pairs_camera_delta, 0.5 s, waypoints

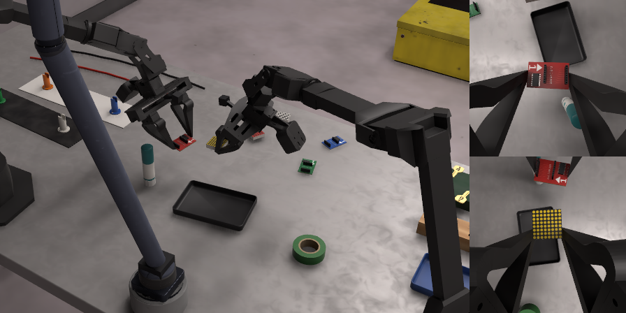R -20 -20 1305, -45 58 68, 43 -53 73, 31. L -113 -37 1364, 39 86 32, -64 50 -58, 48. Camera 905, 1 -80 -60

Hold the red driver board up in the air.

R: position x=-39 y=+82 z=+34 rotation rx=-0.9 ry=+1.2 rz=+0.4 grip=-10 | L: position x=-48 y=+9 z=-11 rotation rx=-0.6 ry=+7.0 rz=+11.0 grip=-10
